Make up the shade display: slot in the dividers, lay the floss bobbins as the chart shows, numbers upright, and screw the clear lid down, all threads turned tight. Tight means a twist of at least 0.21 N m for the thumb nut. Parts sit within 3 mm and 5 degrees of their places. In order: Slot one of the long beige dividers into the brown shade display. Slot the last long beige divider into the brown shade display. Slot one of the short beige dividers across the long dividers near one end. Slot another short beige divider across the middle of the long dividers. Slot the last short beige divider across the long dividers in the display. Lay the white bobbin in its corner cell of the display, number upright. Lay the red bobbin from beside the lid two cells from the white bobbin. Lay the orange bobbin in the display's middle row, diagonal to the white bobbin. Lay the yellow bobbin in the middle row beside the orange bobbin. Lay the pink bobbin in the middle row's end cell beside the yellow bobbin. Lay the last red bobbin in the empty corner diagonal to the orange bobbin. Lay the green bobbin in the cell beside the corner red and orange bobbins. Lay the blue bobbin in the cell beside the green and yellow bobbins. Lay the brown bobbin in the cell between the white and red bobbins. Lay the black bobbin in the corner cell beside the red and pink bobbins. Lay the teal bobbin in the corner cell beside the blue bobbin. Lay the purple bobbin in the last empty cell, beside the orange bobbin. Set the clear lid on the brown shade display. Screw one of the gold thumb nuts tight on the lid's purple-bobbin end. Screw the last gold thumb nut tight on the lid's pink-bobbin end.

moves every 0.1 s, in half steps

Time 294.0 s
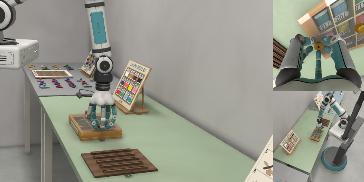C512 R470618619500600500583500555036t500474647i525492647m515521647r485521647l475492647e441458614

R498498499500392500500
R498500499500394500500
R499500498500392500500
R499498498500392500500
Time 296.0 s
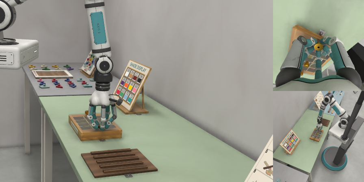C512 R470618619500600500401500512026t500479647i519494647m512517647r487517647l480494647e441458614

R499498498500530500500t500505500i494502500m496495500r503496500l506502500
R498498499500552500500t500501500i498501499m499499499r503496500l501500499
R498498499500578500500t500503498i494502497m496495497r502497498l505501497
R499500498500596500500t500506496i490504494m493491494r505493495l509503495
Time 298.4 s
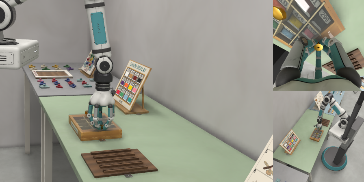C512 R470619619500600500513500401022t500481647i517494647m512515647r489515646l482494647e442458614

R499498498500608500500
R499498498500608500500i486504492r507490493l512506493
R497498497501608498500
R497498497501608498500
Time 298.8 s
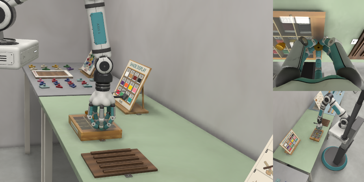C512 R470619619500600500438500421022t500481647i517494647m512515647r489515646l482494647e442458614

R497498497500596500500
R499498498500576500500
R499498498500548500500
R497496497500520500500t500508496i488503494m491491494r506491495l510505495
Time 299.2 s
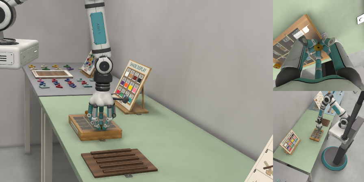C512 R470619619500600500409500459022t500481647i517494647m512515647r489515646l482494647e442458614

Rt500506497i490503495m492492495r505493496l508504496
R498498499500500500500t500507497i489503495m491492495r505492496l509504496
Ri490503495m492492495r505493496
Rt500506497l508504496
R497498497500498500500t500503499i495501498m496496498r502496498l504502498
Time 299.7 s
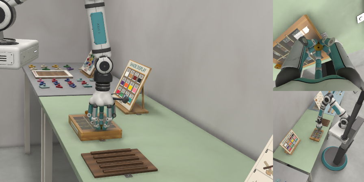C512 R470619619500600500409500459023t500481647i517494647m512516648r489516646l481494647e441458614

R497498497500496500500t500500499i500499500m500499500r500499500l500500499
R496498499500492500500t500499500i501500500m501500500r500501500l499500500
R498498499500490500500m501501500r500501500
R499498498500478500500t500499500i500500499r499501500l499500500
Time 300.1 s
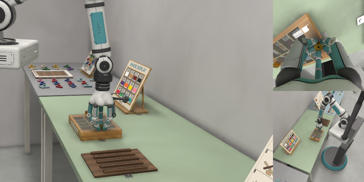C512 R470619619500600500412500453026t500480647i519494648m513517648r488517647l480493647e441458614

R499498498500458500500i501499500m501502500r499502500l498500500
R499498498500432500500t500495499i505498499m503505499r497504499l495499499
R499498498500410500500t500495500i507497499r497504500l495499499
R498498499500398500500t500496500i505498499m502503499r498503500
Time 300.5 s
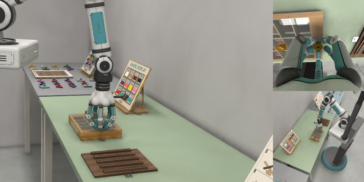C512 R470619619500600499449500414035t500475647i524492647m515521647r485520646l476492646e441458614

R498498499502392501500l499499500
R499500498502392501500i500501500
R499500498500392500500i499501500
R499498498500392500500
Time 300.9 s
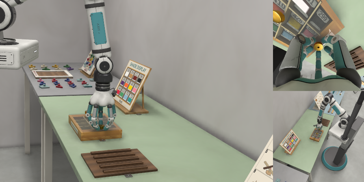C512 R470619619500600500526500404036t500474647i525492647m516521647r485521647l475492646e442458614

R499498498500392500500
R499498498500392500500
R498498499500392500500
R498498499500392500500
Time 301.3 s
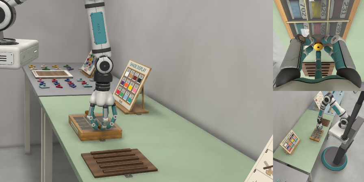C512 R470619619500600500582500443036t500474647i525492647m516521647r485521647l475492646e441458614

R499498498500392500500
R499498498500392500500
R499498498500392500500
R497498497500392500500
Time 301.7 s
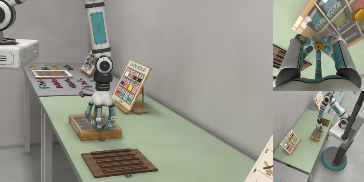C512 R470619619500600500595500530036t500474647i525492647m516521647r485521647l475492646e441458614

R497498497500392500500
R499498498500392500500
R498498499500392500500
R498500499500392500500
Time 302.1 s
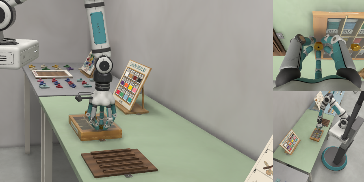C512 R470619619500600500554500584036t500474647i525492647m516521647r485521647l475492646e441458614

R499500498500392500500
R499498498500392500500
R499498498500392500500
R498498499500392500500
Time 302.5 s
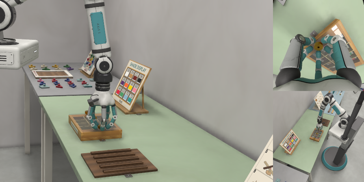C512 R470619619500600500476500597036t500474647i525492647m516521647r485521647l475492646e441458614

R499498498500394500500
R499498498500392500500
R499498498500392500500
R498498499500398500500
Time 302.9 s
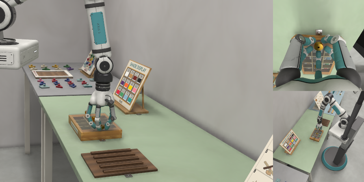C512 R470619619500600500409500543036t500474647i525492647m516521647r485521647l475492646e441458614

R498498499500416500500
R497498497500440500500
R497498497500470500500
hold
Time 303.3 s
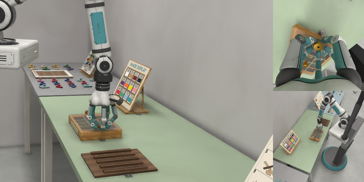C512 R469619619500600500400500507036t500474647i525492647m516521647r485521647l475492646e441458614

hold
Rt500503500i498501500m498498500r501498500l502501500
R499500498500506500500t500505500i495501500m497496500r503496500l504502500
R499500498500510500500t500505500m497496500l504502500
R499498498501512498500t500505500i495501500m497496500r503496500l505502500
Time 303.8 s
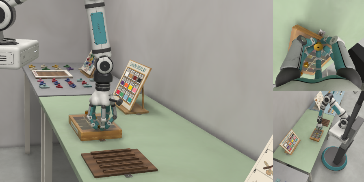C512 R470619619500600499401500511029t500478647i521493647m514519647r487518647l478493647e442458614

R499498498501530498500t500505500i495502500m497495500r503496500l505501500
R498498499502552501500t500505500i495502500m497495500r503496500l505501500
R498498499502578501500t500501499i498501499m499499499r501499499l502500499
R499498498500598500500t500505497i494502496m495496496r503495497l506501497
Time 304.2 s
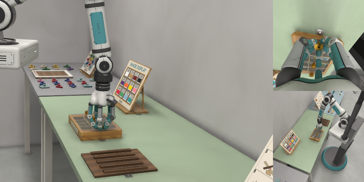C512 R470618619500600500411500546024t500481648i519494648m513516648r489516648l481494648e441458614

R499500498500606500500t500508495i489504493m492492493r505491494l510503494
R498498499500608500500t500510495i487505493m491489493r507489493l513504493
R498498499500608500500
R498498499500608500500i488504494m491491494l512503494
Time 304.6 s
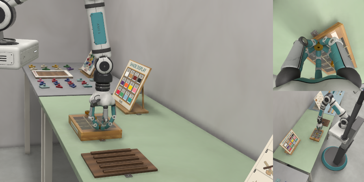C512 R470619619500600500471500596021t500482647i518494646m512515646r489515646l481494646e442458614

R499496498500608500500
R499496498500608500500
R499498498500608500500
R499498498500608500500
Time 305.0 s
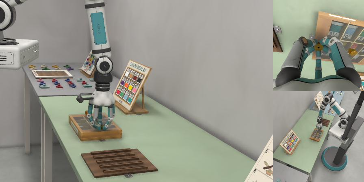C512 R469619619500600500548500588021t500482646i518494646m512515646r489515646l481494646e442458614

R498496499500608500500
R498498499501608498500
R499498498501608498500
R499496498500608500500
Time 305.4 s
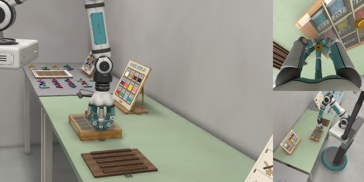C512 R469619619500600500596500526021t500482647i518494646m512515646r489515646l481494646e442458614

R499498498500608500500
R499498498500608500500
R499496498501608498500
R499498498501608498500i488503494
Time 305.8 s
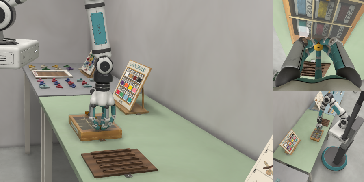C512 R469619619500600499586500449021t500482647i518494646m512515646r489515646l481494646e442458614

R499498498500608500500
R499496498502608501500
R499498498500608500500
R499498498500608500500
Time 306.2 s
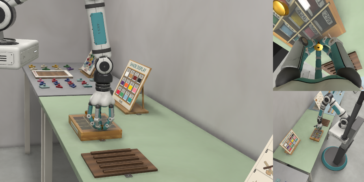C512 R470619619500600500523500403021t500482647i518494646m512515646r489515646l481494646e442458614

R499496498501608498500
R499498498501608498500
R499498498500608500500
R499496498500608500500
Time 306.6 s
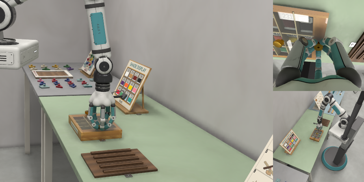C512 R470619619500600500446500416021t500482647i518494646m512515646r489515646l481494646e442458614

R499498498500596500500
R499498498500576500500
R499496498500548500500
R499496498500520500500
